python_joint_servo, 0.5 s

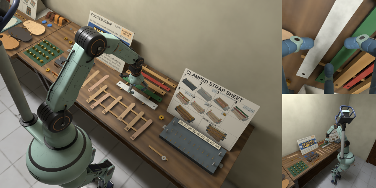R joints 7 30 105 1 36 -8, 470 -63 878, 1 -1 -100, 100 0 1, 57, tips 0 -36 138, 32 18 138, -32 18 138. Torso joints 268. Base. Camera -191 -637 1954, 48 39 -79, 63 -77 0
arm.servo_j([0.126, 0.525, 1.833, 0.021, 0.630, -0.141])
arm.gripper.move(0.057)
arm.move_thumb(0.000, -0.036, 0.138)
arm.move_index(0.032, 0.018, 0.138)
arm.move_middle(-0.032, 0.018, 0.138)
torso.move(0.268)
base.move(0.000, 0.000, 0.000)

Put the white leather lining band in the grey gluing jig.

arm.servo_j([0.125, 0.601, 1.827, 0.023, 0.561, -0.143])
arm.move_thumb(0.000, -0.037, 0.138)
